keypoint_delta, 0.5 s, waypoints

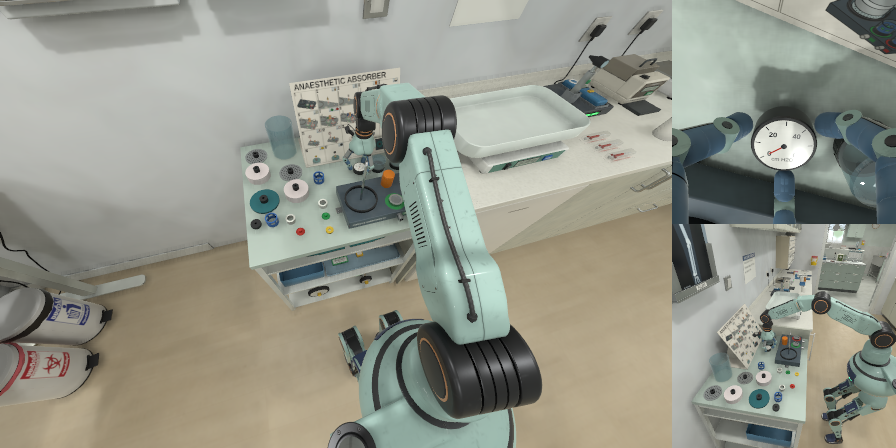R 95 644 658, 0 100 0, 100 0 10, 55, tips 0 -36 146, 31 18 146, -31 18 146. Base. Head -20 59. Camera 681, 0 86 52, 100 0 0

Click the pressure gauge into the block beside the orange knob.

R500508500511499502489499499t500506499i492496499m507496498
